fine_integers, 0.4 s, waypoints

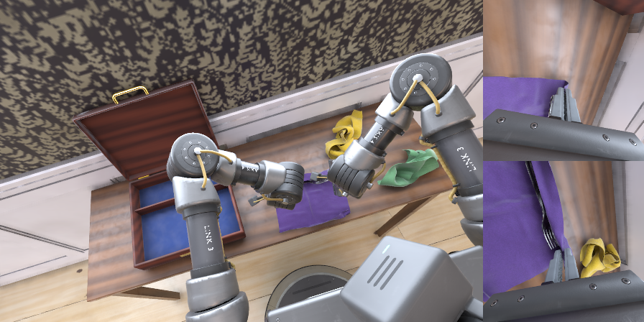R 467 -141 47, 52 -8 -85, 84 -12 53, 7. L 493 48 43, 53 -8 -84, 84 -13 53, 2. Base. Camera 128 145 883, 51 -1 -86, -26 -95 -15
46689,-14108,4674,20229,17527,5008,654,49292,4758,4336,20234,17393,5024,211,0,0,0

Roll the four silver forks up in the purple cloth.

45600,-14020,3968,19707,17113,5516,687,48230,4954,3638,19781,16976,5610,0,-2,0,0
